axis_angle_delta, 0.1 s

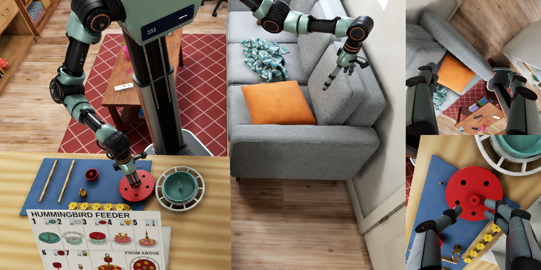R 355 -394 86, 0 0 -100, 99 -14 0, 40, tips 0 -29 145, 12 28 147, -12 28 146. L 598 488 274, 0 0 -100, 0 -100 0, 126, tips 0 75 145, 12 -74 147, -12 -74 147. Base. Camera 981 -487 1111, -48 35 -80, 61 79 -3

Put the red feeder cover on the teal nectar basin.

right position: 0.1 0.1 0.1; rotation: -0.30 0.18 0.94 0.1; gripper: 4.0; thumb: 0.0 0.0 0.0; index: 0.0 0.0 0.0; middle: 0.0 0.0 0.0
left position: 0.1 0.1 -0.1
base: 0.0 0.0 0.0
